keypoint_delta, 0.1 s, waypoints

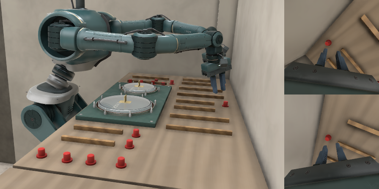R 323 299 1179, 24 97 10, -90 26 -35, 28. L 400 299 1531, 30 95 13, -88 32 -35, 29. Base. Camera 372, 1 27 96, 100 -3 0

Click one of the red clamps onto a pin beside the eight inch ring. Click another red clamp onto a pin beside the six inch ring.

R514508496510496497501500498 L516508503507500500508498495 B500500500
